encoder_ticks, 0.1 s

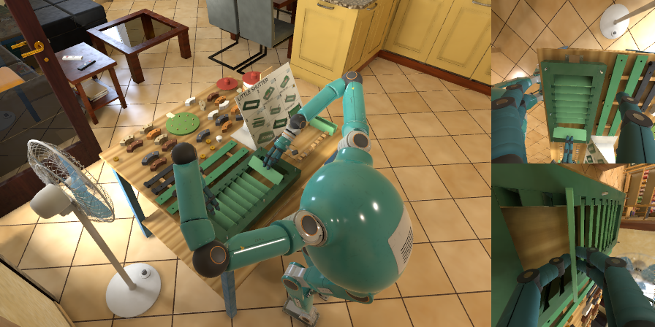R joints 141 93 -117 141 108 -20 -22, 393 -77 79, 16 74 -65, 6 65 75, 2, tips 0 -10 144, 12 9 146, -12 9 146. L joints 151 96 -90 104 -58 106 37, 437 315 244, -2 -10 -99, 99 -11 -1, 126, tips 0 75 145, 12 -74 147, -12 -74 147. Torso joints 336. Base. Camera -60 744 1122, 39 -55 -74, -82 -57 0
3648,3108,717,3656,3272,1826,1793,2,0,-10,144,12,9,146,-12,9,146,3761,3142,1026,3230,1388,3248,2475,126,0,75,145,12,-74,147,-12,-74,147,336,0,0,2048

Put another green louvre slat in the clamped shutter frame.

3624,3079,731,3635,3309,1828,1763,0,0,15,130,12,-11,136,-12,-12,136,3761,3142,1026,3230,1389,3248,2474,126,0,75,145,12,-74,147,-12,-74,147,336,0,0,2048
